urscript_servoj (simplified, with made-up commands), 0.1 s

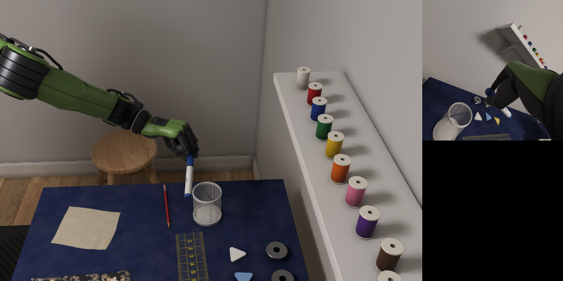R joints -43 90 97 -66 124, 391 -672 234, 18 -50 -85, 39 -75 53, 6, tips 15 31 124, 16 58 125, 7 45 63, -10 43 56. Torso joints 757. Camera -244 -1318 980, 59 53 -61, 67 -74 0
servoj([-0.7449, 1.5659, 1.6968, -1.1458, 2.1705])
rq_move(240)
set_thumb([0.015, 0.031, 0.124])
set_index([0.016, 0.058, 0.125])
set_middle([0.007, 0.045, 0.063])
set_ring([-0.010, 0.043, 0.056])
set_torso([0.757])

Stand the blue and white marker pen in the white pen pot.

servoj([-0.7393, 1.5749, 1.6289, -1.0429, 2.3288])
rq_move(255)
set_thumb([0.017, 0.047, 0.119])
set_index([0.018, 0.044, 0.119])
set_ring([-0.010, 0.042, 0.056])
set_torso([0.759])
